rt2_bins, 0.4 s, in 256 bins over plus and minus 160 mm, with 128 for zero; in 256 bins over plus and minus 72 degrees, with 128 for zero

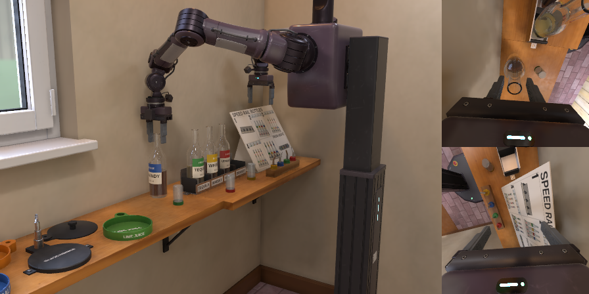R 455 -310 313, 0 0 -100, 98 -17 0, 110. L 553 294 215, -1 0 -100, -100 -4 1, 48. Base. Camera -502 1476 496, 54 -82 -19, -84 -55 0

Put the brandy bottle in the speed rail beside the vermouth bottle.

0 128 128 128 128 128 128 0 128 128 119 128 128 128 145 128 128 128
